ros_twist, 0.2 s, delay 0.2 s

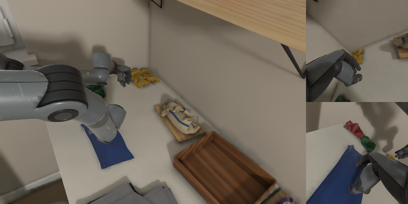R 473 109 34, 1 1 -100, -10 100 1, 60, tips 16 8 124, 27 85 125, 6 85 125, -16 85 121. L 629 332 123, 11 8 -99, -78 -61 -13, 10, tips 17 -34 123, 25 -61 124, 6 -62 125, -14 -61 121. Camera 405 -538 740, 31 70 -64, 92 -38 3

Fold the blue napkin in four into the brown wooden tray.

right_twist: {linear: {x: 0.000, y: 0.000, z: 0.000}, angular: {x: 0.00, y: 0.00, z: 0.00}}
right_gripper: {position: 0.060}
right_thumb: {thumb_x: 0.000, thumb_y: 0.000, thumb_z: 0.000}
right_index: {index_x: 0.000, index_y: 0.000, index_z: 0.000}
right_middle: {middle_x: 0.000, middle_y: 0.000, middle_z: 0.000}
right_ring: {ring_x: 0.000, ring_y: 0.000, ring_z: 0.000}
left_twist: {linear: {x: 0.000, y: 0.000, z: 0.000}, angular: {x: 0.00, y: 0.00, z: 0.00}}
left_gripper: {position: 0.000}
left_thumb: {thumb_x: -0.001, thumb_y: -0.017, thumb_z: 0.001}
left_index: {index_x: -0.001, index_y: 0.008, index_z: 0.000}
left_middle: {middle_x: 0.000, middle_y: 0.010, middle_z: -0.004}
left_ring: {ring_x: 0.000, ring_y: 0.000, ring_z: 0.000}
